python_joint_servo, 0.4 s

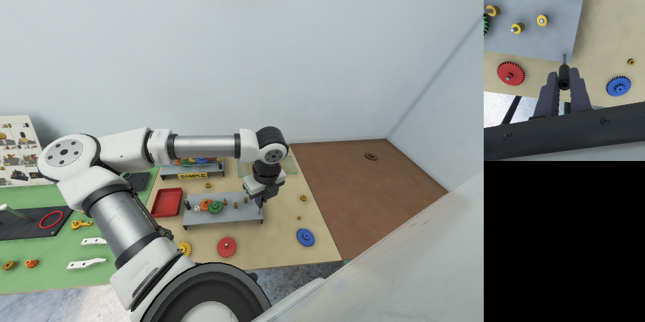R joints -29 104 78 139 72 87 67, 464 -210 145, 0 0 -100, 3 -100 0, 14. Torso joints 560. Base. Camera 243 -35 594, 64 -31 -71, -43 -90 0
arm.servo_j([-0.506, 1.818, 1.360, 2.424, 1.255, 1.524, 1.177])
arm.gripper.move(0.014)
torso.move(0.560)
base.move(0.000, 0.000, 0.000)

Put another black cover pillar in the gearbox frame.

arm.servo_j([-0.504, 1.810, 1.383, 2.431, 1.277, 1.514, 1.174])
arm.gripper.move(0.000)
